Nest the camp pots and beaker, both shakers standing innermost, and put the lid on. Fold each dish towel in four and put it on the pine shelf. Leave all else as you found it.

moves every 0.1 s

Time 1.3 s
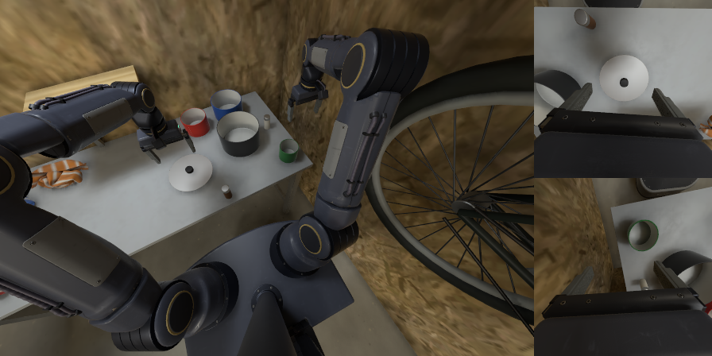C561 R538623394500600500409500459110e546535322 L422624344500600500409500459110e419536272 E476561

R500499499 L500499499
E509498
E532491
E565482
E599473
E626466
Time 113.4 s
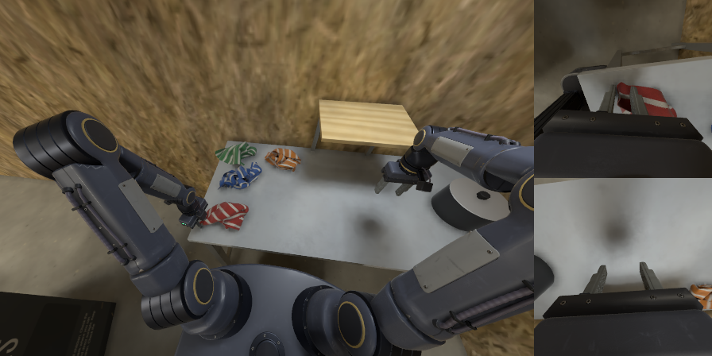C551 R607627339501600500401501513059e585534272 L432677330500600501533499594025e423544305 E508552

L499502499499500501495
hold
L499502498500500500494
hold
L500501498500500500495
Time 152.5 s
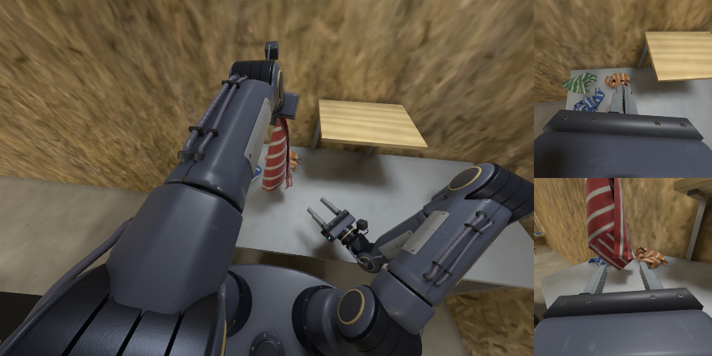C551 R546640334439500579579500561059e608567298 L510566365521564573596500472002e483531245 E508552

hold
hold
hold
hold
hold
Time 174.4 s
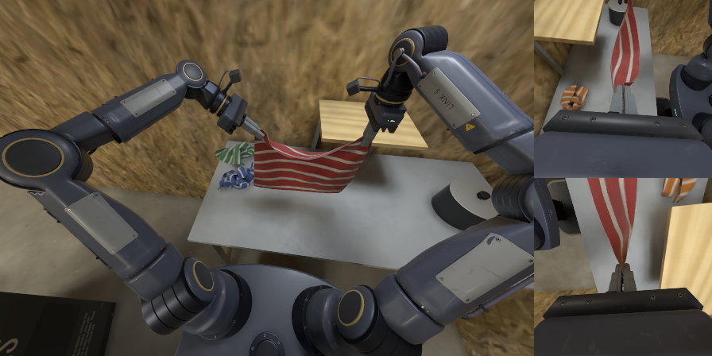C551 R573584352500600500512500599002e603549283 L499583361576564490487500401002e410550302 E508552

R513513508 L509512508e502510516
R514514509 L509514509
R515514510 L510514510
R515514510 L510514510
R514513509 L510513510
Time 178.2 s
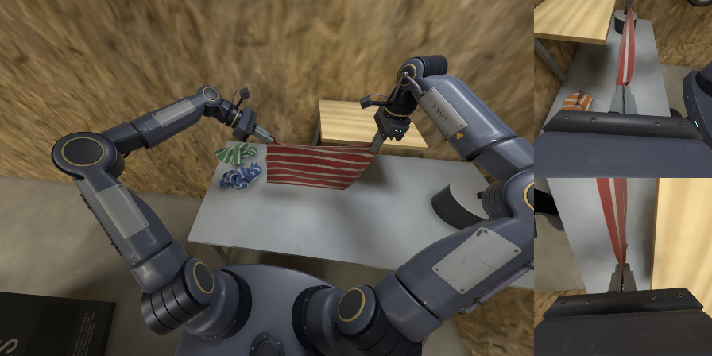C551 R589597361500600500513500599002e608556287 L506597372583555490488500401002e410563315 E508552

hold
hold
hold
hold
hold
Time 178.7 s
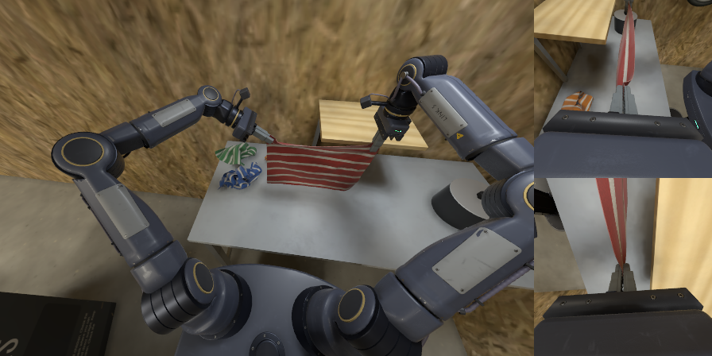C551 R589597361500600500513500599002e608556287 L506597372583555490488500401002e410563315 E508552

hold
hold
hold
hold
hold
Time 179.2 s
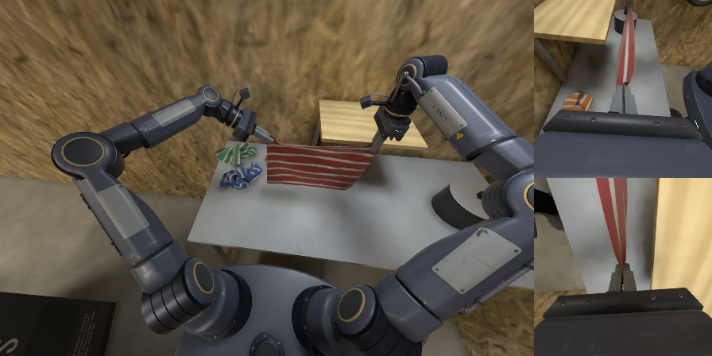C551 R589597361500600500513500599002e608556287 L506597372583555490488500401002e410563315 E508552

hold
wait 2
R500501499 L500501499
R500505499 L500504499
R500511500 L500511500500501500500
R500516500 L500516500
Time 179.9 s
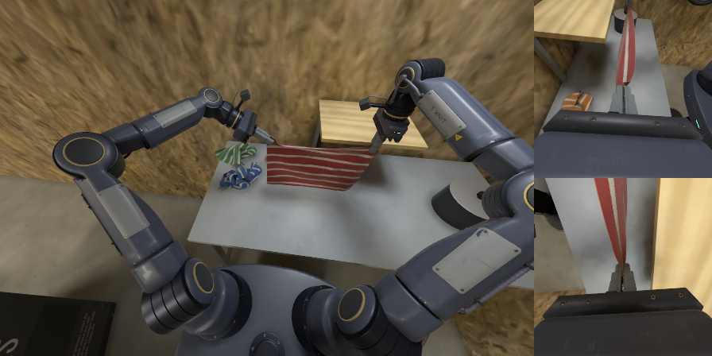C551 R589599362500600500513500599002e608557287 L506599372583555490487500401002e410564316 E508552

R500519498 L500519498
R499519494 L499519495
R498518489 L498518490
R498517485 L497517486
R498515483 L497515483
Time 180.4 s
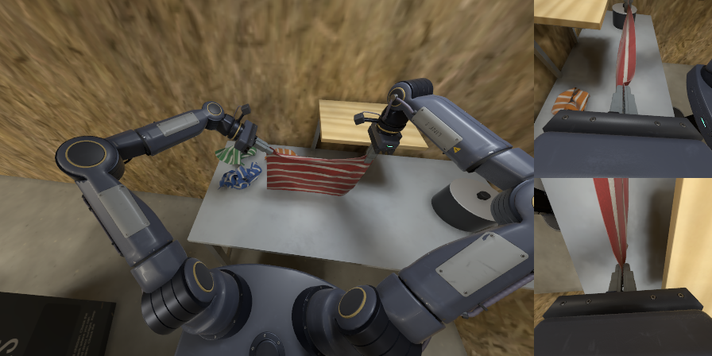C551 R588609359500600500513500599002e612558283 L506608370583555489487500401002e407566315 E508552

R497515482 L497516482
R497515482 L497515482e490505494
R498515482 L497515482
R498515482 L497515482
R498515482 L497515482
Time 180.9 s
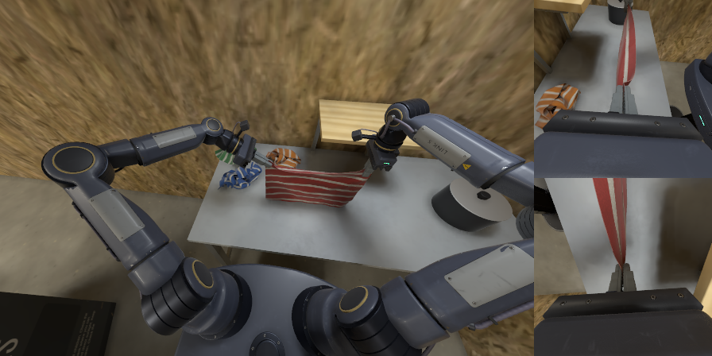C551 R587617350500600500513500599002e614556276 L505617360583555489487500401002e403567312 E508552

R498516482 L497516482
R497516482 L497516481
R497515482 L497515482
R498515482 L497515482
R498515481 L497516482
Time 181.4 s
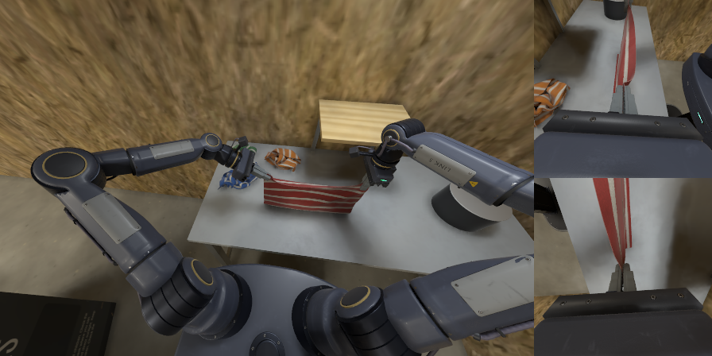C551 R586626341500600500513500599002e616554270 L504626352583555489487500401002e399568309 E508552

R498515482 L497516482
R497515482 L497515482
R498516482 L497515481
R498515482 L497515482e492508497
R498516482 L497516482
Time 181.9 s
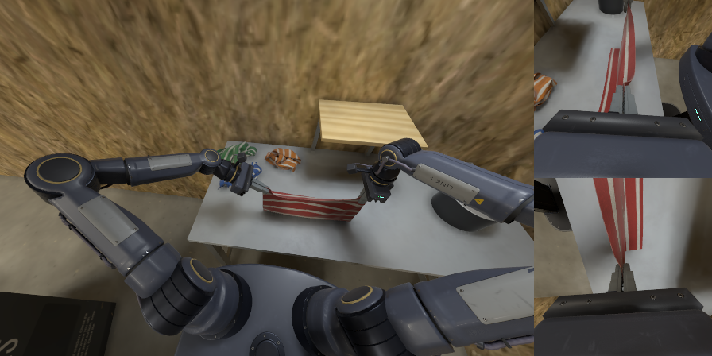C551 R585634332500600500513500599002e616553264 L503634343583555489487500401002e396571307 E508552

R498515482 L497516482
R498515482 L497516482
R498515482e503501492 L497516482
R497516482 L497515482
R497516482 L497515482
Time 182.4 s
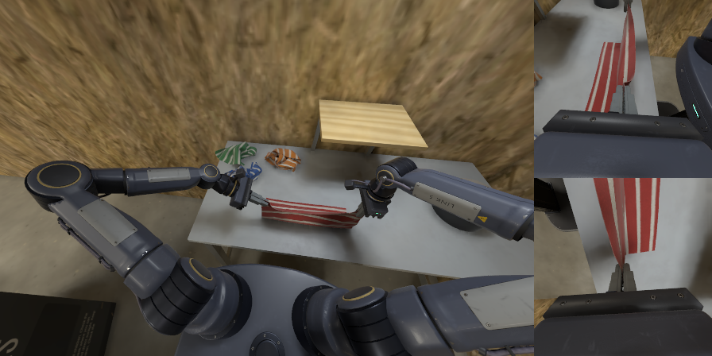C551 R584642325500600500513500599002e617553260 L502642335583555489487500401002e393575305 E508552

R498516482 L497516482
R498515482 L497516482
R498515482 L497516482
R498515482 L497516482
R498515482 L497515482
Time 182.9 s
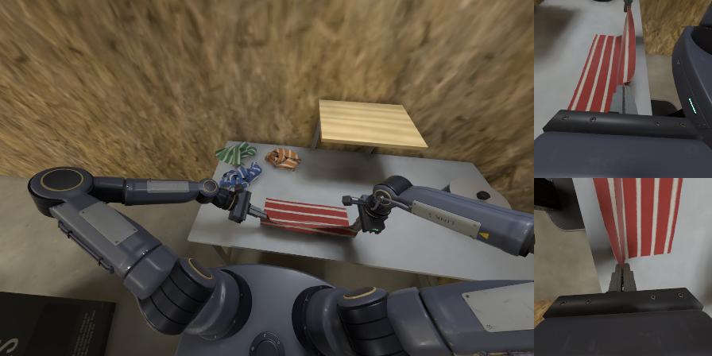C551 R583651315500600500513500599002e617552257 L500651326583555489487500401002e390579305 E508552

R498515483 L497514483
R498513485 L497513485
R498510488 L498510488
R499506492 L499506492
hold
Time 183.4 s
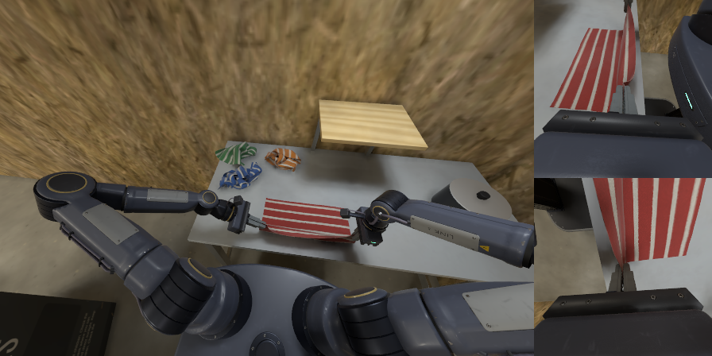C551 R582657309500600500513500599002e618553256 L500657319583555489487500401002e388582305 E508552

hold
L499500499
hold
hold
R500499501 L500498501
R501498504 L501497505
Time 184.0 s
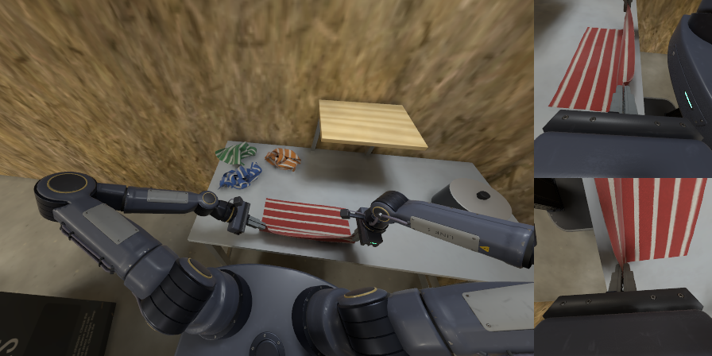C551 R582657309500600500513500599002e618553256 L499657319583555489487500401002e388582305 E508552

R502496510 L502495510
R503495516 L502494515e502501504
R503494520 L502493519
R503494522501500499500 L503493521
R503495521 L503493521
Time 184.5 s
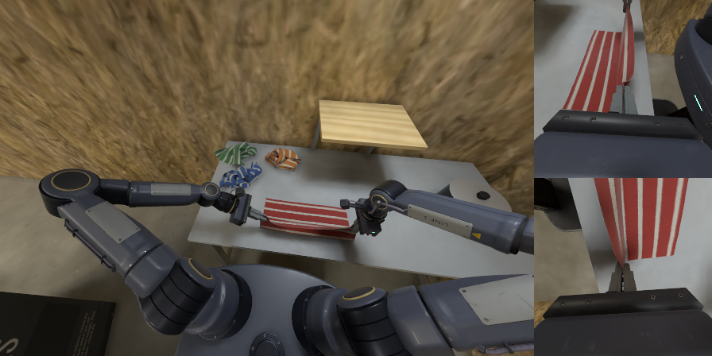C551 R583655316500600500513500599002e619555261 L500655326583555489487500401002e390582307 E508552

R503498521 L503496521
R504502520 L503500520
R504507520 L502505520
R503509520e508518519 L502508520
R503510520 L502510520
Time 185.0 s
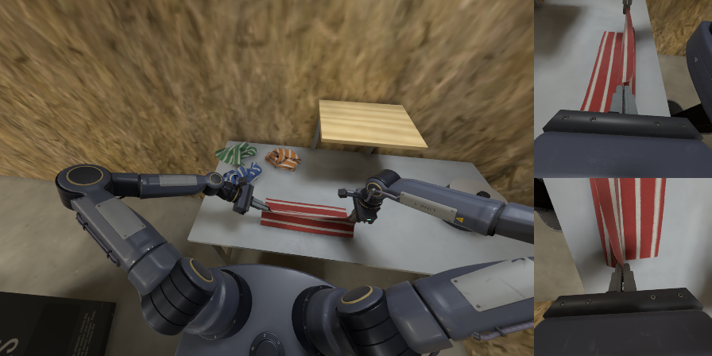C551 R585657328500600500513500599002e622562269 L502655338583555489487500401002e393585313 E508552

R504510519 L503510519
R503511519 L502511519
R502513517 L502512518
R502516515 L501514517501499502500
R502517513 L502516515501500504500
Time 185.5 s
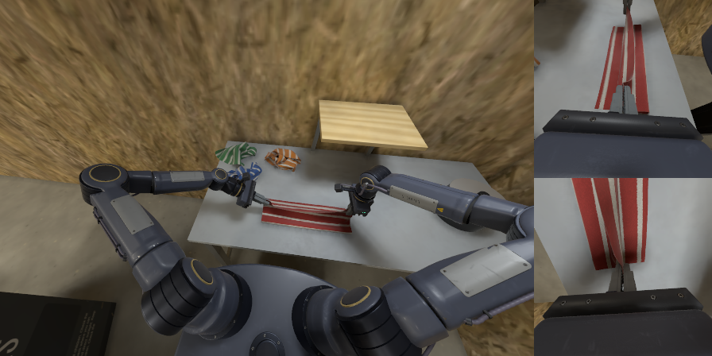C551 R586664338500600500513500599002e624570278 L503662348583555489487500401002e397590319 E508552

R502518512 L502517515501500505500e510508512
R502518511 L501517513500500504500e510507511
R502517510 L500516512501500504500e510505510
R502512508 L501511508501500503500
R501507505 L501507505
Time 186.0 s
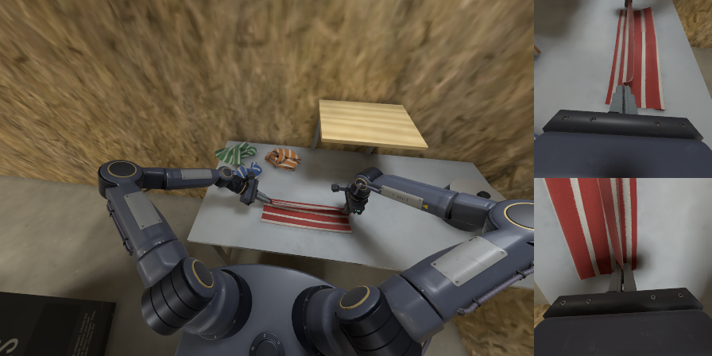C551 R587673343500600500513500599002e624577284 L504670354579561490487500401002e402593324 E508552

L499503502
L499501500500500501500
R500500499 L499499499
hold
hold
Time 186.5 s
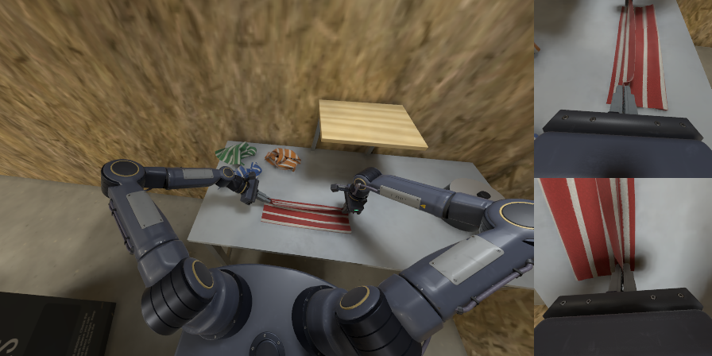C551 R587673344500600501513499599002e624578285 L504671355578562490487500401002e403593325 E508552

R500499499
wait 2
R500499499499500500500
R500499499498500500500 L499500500498500501500
R500500499495499500500 L500500500495500502500
R500501499492499501500 L500500500493500502500
R499500499490500501500 L500499499491500503500
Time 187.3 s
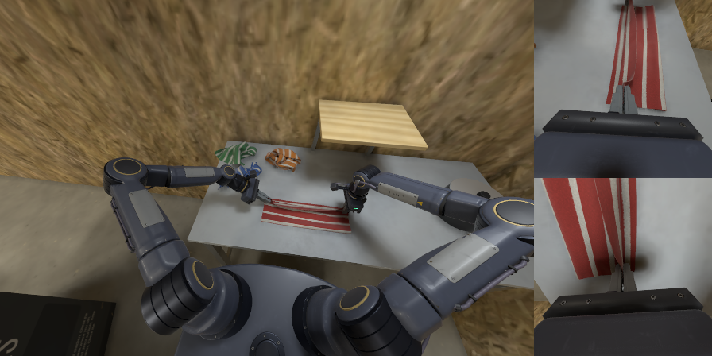C551 R587674344500600494512506599002e624580288 L504671355577562486488494401002e405592326 E508552

R499500498489500501500 L499500499490501504500
R499500498489500501500 L500499500489501504500
R500500499489500502500 L500500500489501504500
R499500499489500502500 L500500499489500504500
R499499499489500501500 L501499499490500504500
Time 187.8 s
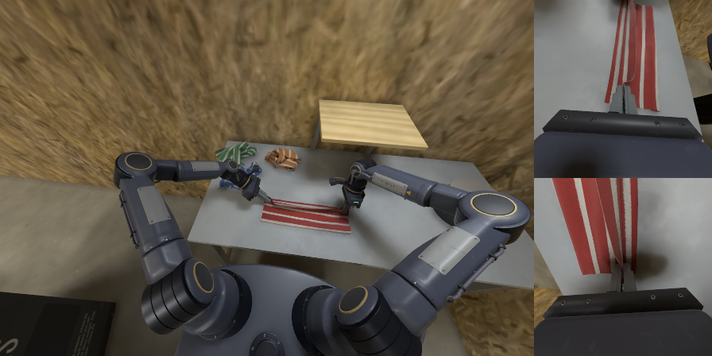C551 R587674344497597477512523596002e621585295 L504671356573563475487476404002e411591330 E508552

R499499499491500500500 L500499499492500503500
R500499499494500500500 L500499499495501502500
hold
L500499499499500500500
hold
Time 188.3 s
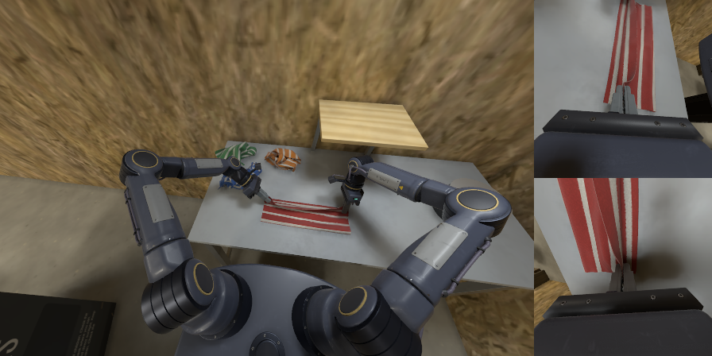C551 R586674344496594466512534593002e619587298 L505671355571563468488466407002e413590331 E508552

hold
hold
R500500499500500501528 L500500499500500500528
hold
R500500499500500500500
R499499500
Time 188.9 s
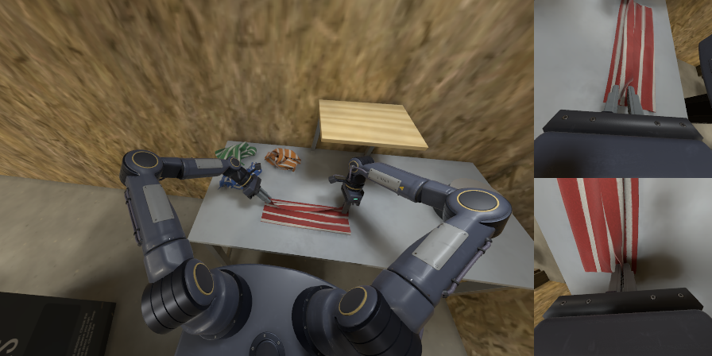C551 R587674344496594466512534593009e619587298 L505671355571563468488466407022e413591332 E508552

hold
hold
hold
hold
R500497499501500500500 L498497500
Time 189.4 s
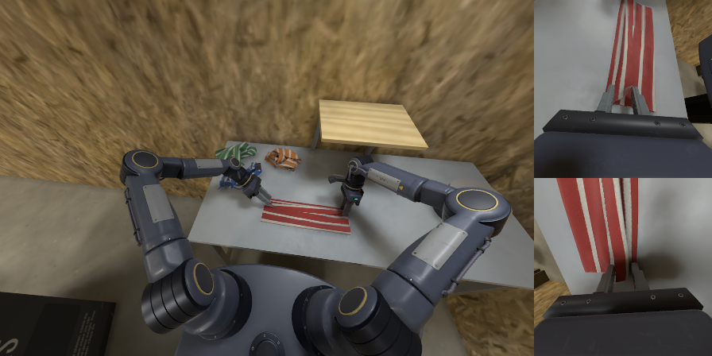C551 R586674344496594466512534593030e619587298 L505671355571563468488466407030e413591332 E508552

R500494500502500500500 L497494501
R501487501505500499500 L494489503
R501482502508500499500 L492485504
R502478502509500499500 L491482505501501500500
R503476501509500499503 L491482504503502501500e497490495
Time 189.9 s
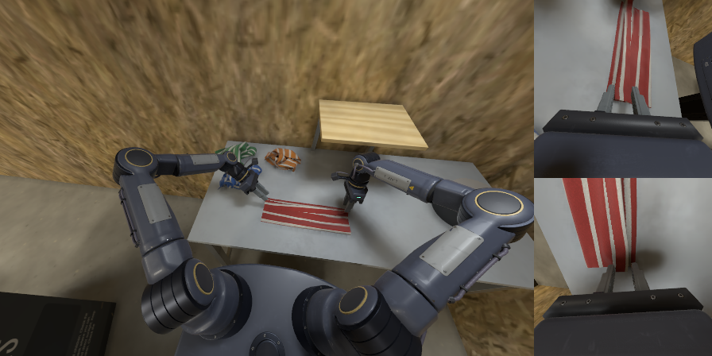C551 R587666345497597477512524596030e620581294 L501665358571563468488467407030e412587330 E508552

R508474496509500499500 L493485502506505501500
R514472490509500499506 L495489499508508502503
R521470484507500499500 L497492496511510503500
R524468480506500499504e506476460 L499494495513511503505
R526468477506500499500 L499494495513512503500
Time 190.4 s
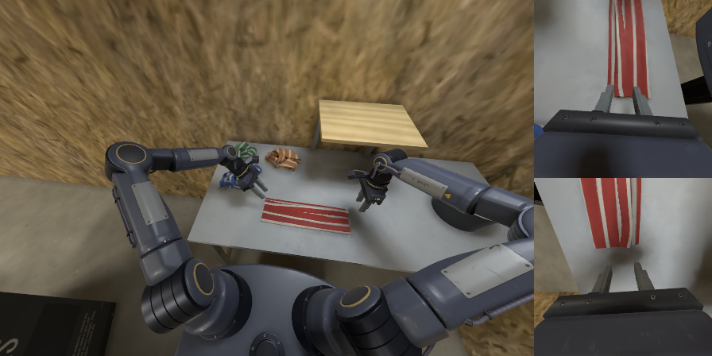C551 R596651339499600490512510599040e623568277 L499660357563572470474482405035e413580328 E508552

R527468476506500499503 L498494495513512504500
R525469478506500499500 L498494496514512504500
R523471480505500500500 L498494496514512503503
R517479484504500500500 L498494496513512503500
R511487490 L498494496513512504500
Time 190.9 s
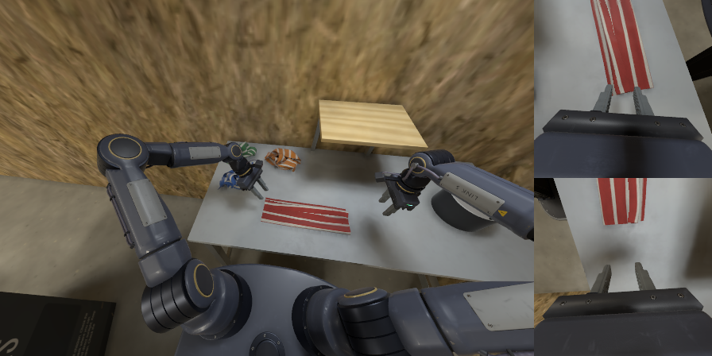C551 R608638329500600500512501599043e620556257 L499657355552582475455502411038e415572326 E508552

R504494495501500499500 L499494496513511504500e504487494
L499493496514512503503
R500499499500500500500 L498493496514512503500
R500499499 L498493496513512503500
L499494496513512504500
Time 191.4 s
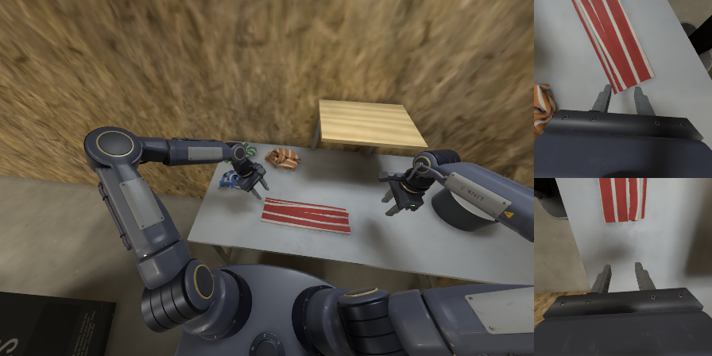C551 R608637329500600500512500599043e619554255 L498654354543589486437518425041e417565322 E508552

L499494496513511504503
L499495496512512504500
L499498496511513503500
L500503495509515504500
L501507494507516505500
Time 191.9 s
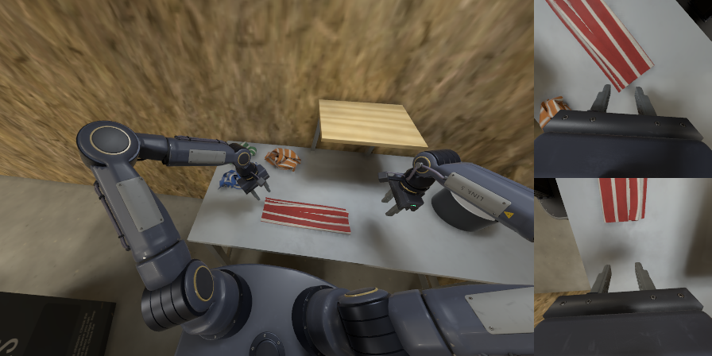C551 R608637329500600500512500599043e619554255 L498654352534594495420526446044e420559319 E508552

L502509493505516505500e507505509
L502510493505516505500
L502510493505516505500
L501510493505517505500
L501509494505517505500
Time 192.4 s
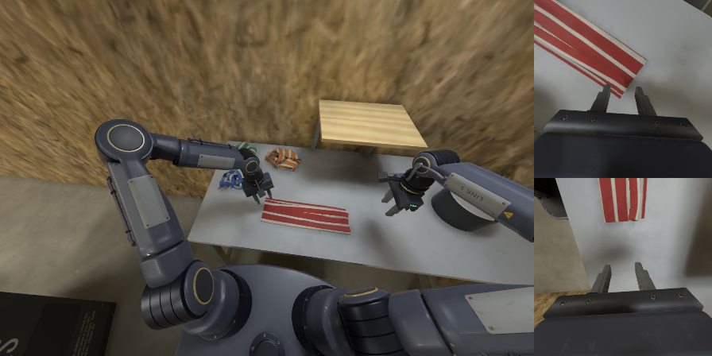C551 R608637329500600500512500599043e619555255 L499659349524597494406522475044e425561323 E508552

L501509494505516505500
L502509494505516505500
L502510494505516506500
L502509494504516505500e511505508
L501508494504515505500e509506507
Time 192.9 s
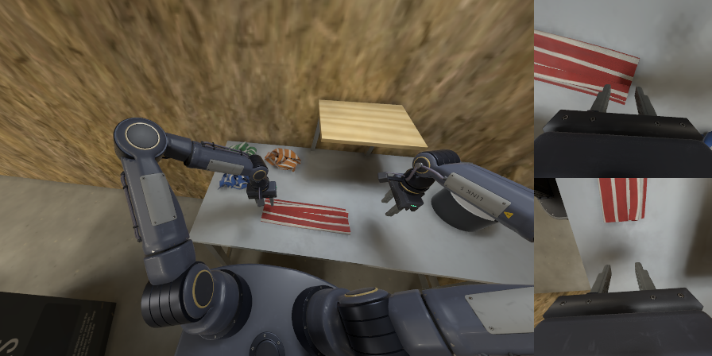C551 R608637329500600500512500599043e619555255 L500664346513599497401513504044e431562327 E508552

L500506496503511503500
L501504497502506502500
L500501498501503501500
hold
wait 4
L499500500
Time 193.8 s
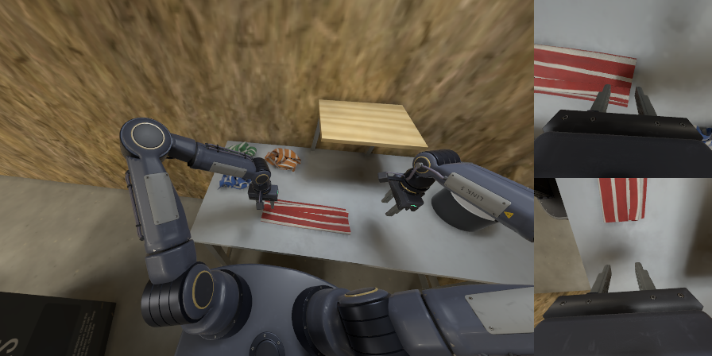C551 R608637329500600500512500599043e619554255 L501666345510599499401510513044e433563328 E508552

hold
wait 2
R496501500 L501500499500500500504
R491505500500500500489 L504500498501500501517
R483512501 L510502496501500502500
R476518502500500500478 L516503494501500503525
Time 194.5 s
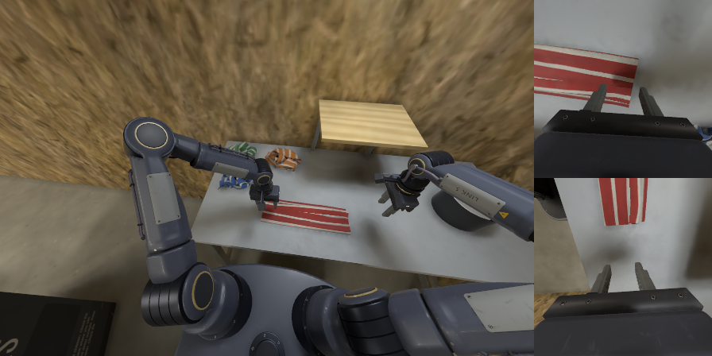C551 R606639329500600500512500599043e620555257 L502666345509600499401509513059e435563329 E508552

R470523504 L519505493500500504500
R467526504501500500482 L520505493500499504516
R465527504 L520505493501499504500
R466526504501500500491 L517503494501500504504
R467528504 L513503495
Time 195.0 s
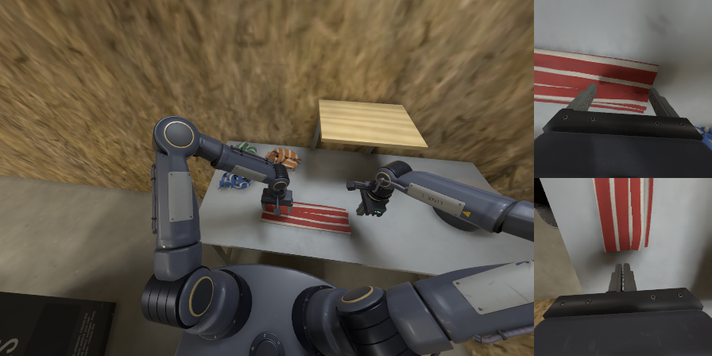C551 R589653331500600500512500599000e621561268 L513669342501600500401501512094e449565332 E508552

R470529503 L508501497500500501500
R475530502 L503500498
R481528501e502521525
R487522501e503518518
R493514500
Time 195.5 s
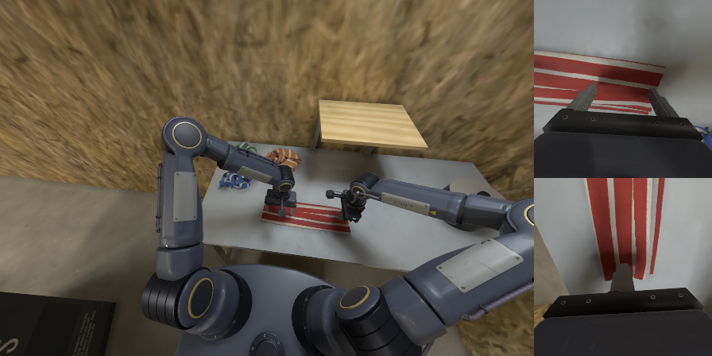C551 R578668333500600500512500599000e622570281 L515670341500600500401500512094e452565333 E508552

R497506500 L499500499
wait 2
R499499499
hold
R499502499 L499501499
R500504499 L500503499
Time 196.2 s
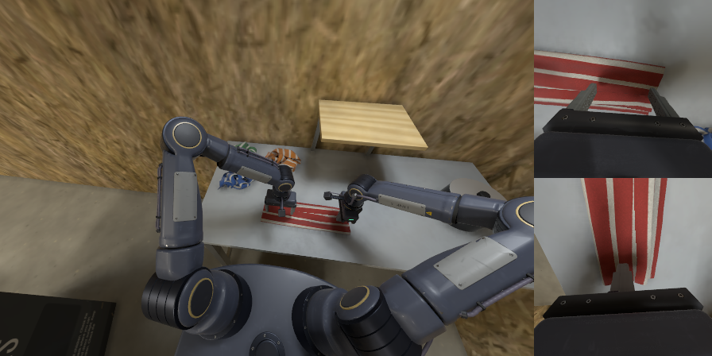C551 R577670333500600501512499599000e622571282 L515670341501600500401501512094e452565333 E508552

R500506499 L500505499
R500505499 L500504500
R499505499 L499504500501500501500e500505503
R499505499 L499504499e501505503
R499505499499500500500 L499504499500500500500
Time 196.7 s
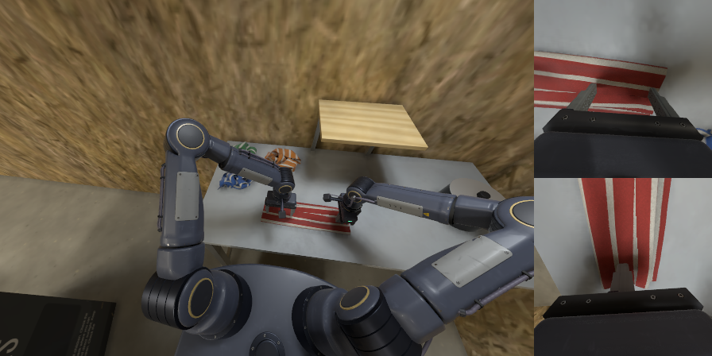C551 R577673333500600501512499599000e622573284 L515672341500600501401500512094e453567334 E508552

R499505499 L499504499
R499506499 L499504499
R499505499 L499505499
L500505499
L500505500
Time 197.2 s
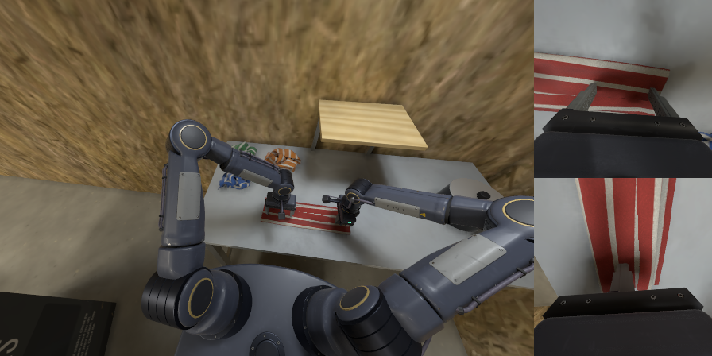C551 R577676333500600500512500599000e623575285 L515675341500600500401500512094e453569335 E508552

L499503499
L499501499
hold
hold
R500499501 L499499501
R500499503 L500500503
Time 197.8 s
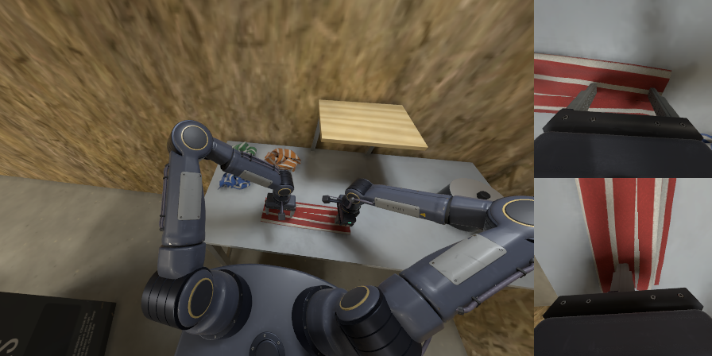C551 R577676333500600500512500599000e623575285 L515676342500600500401500512094e454569335 E508552

R500499506 L500500506
R500500508 L500500509
R501500509 L500499510
R501499510 L501499510
R501499510 L502499510500501500500
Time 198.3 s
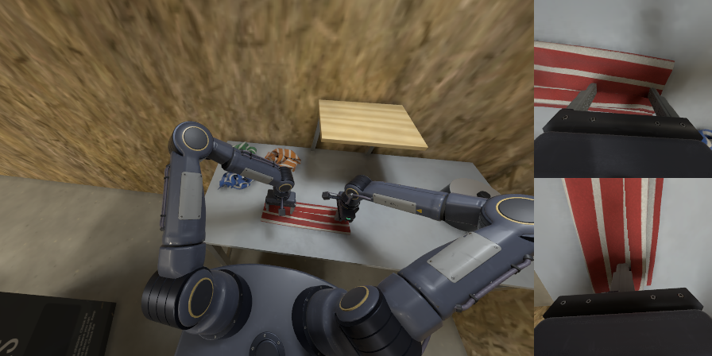C551 R578676337500600499512501599000e622576287 L516676346500600500401500512094e453571336 E508552

R501499510501501499500 L501499510
R501500510 L501500510
R501499510 L501500510
R501499510 L501500510
R501499509 L501499510
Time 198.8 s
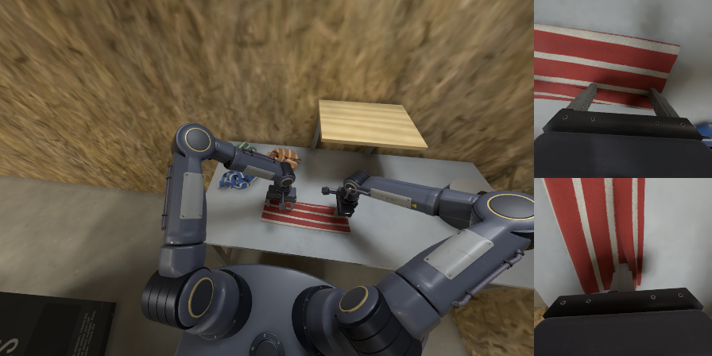C551 R579676343500600500513500599000e621578290 L517676352500600500401500513094e454573337 E508552

R500499507 L500499507
R500499505 L500499505
L500499502
R499499500
hold
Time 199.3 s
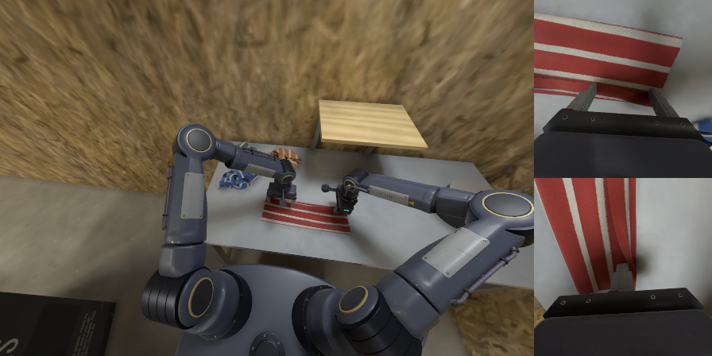C551 R579676345500600500513500599000e621579291 L517676354500600500401500513094e454573337 E508552

hold
L499500500
R500500501 L499500501
R500500504 L499500504
R500500507500499500500 L500500507
R500499509 L500500510500499500500
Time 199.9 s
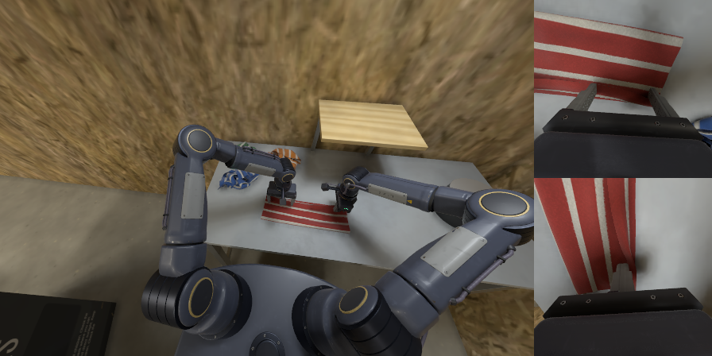C551 R579676347500600500513500599000e620579292 L517676356500600500401500513094e454574338 E508552

R500499510 L501500511
R500499510 L501500511e499507503
R500500508 L501500511e499509504
R501500507 L500500511
R501500506 L500500511
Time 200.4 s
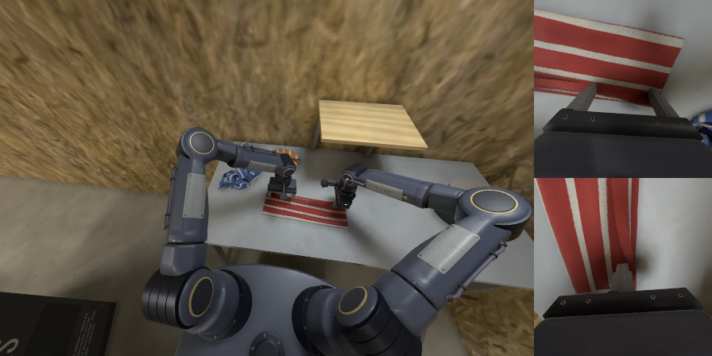C551 R580676352500600500512500599000e619581295 L518677362500600500401500512094e454578339 E508552

R500499506 L501500511
R500498505 L501499510
R500496505 L501496508
R500493503 L500493505
R499490501e501500498 L500489503
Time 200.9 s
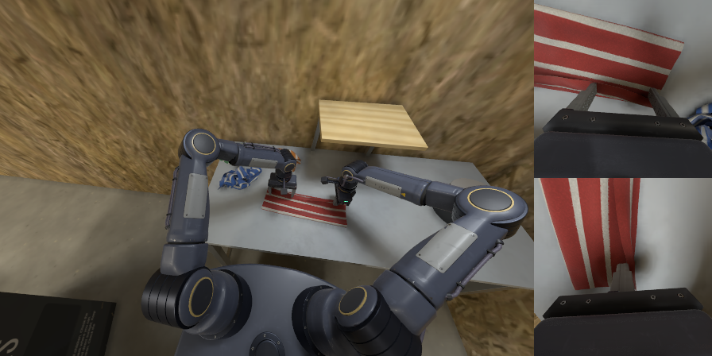C551 R580675354500600500513500599000e619582296 L518675367500600500401500512094e455579339 E508552

R499488500 L500487502
R500488500 L500488501
R499489501 L499490501
R499493500 L499493500
R499496500 L499496500
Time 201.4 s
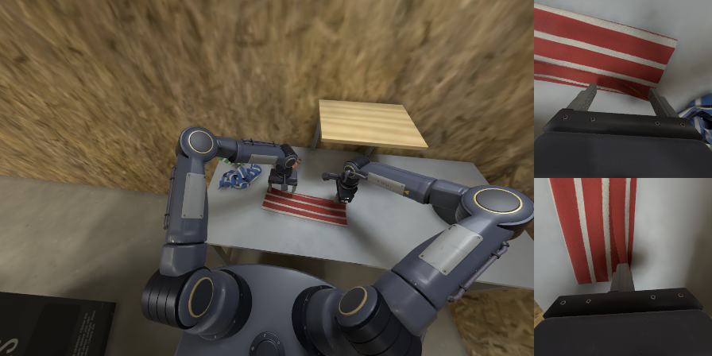C551 R580670355500600500512500599000e619580294 L518670368500600500401500512094e455576338 E508552

R500498499
hold
hold
hold
hold
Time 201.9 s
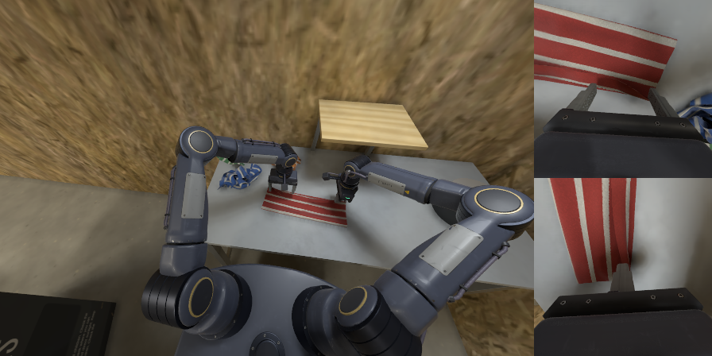C551 R580670355500600500512500599000e619579294 L518670368500600500401500512094e455576338 E508552

R501496499500500500510 L499498499500502499500
R505492499500501501531 L498497499500505499493
R512489498500502501500 L496496500500509500500
R517489497500504500540 L495494501500514500486
R517493497500505500500 L495493501500517500500
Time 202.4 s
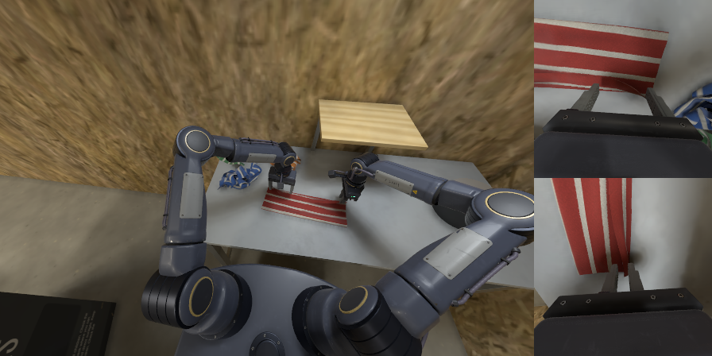C551 R585666354500600500516500599025e620577291 L517668368500600500404500527080e453576338 E508552

R512498497500504500500 L494492501500519500489
R507500498500503500500 L493492501500519500500
L493492501500519500493e491503501
L494493501500519500500
L494493501500519500494
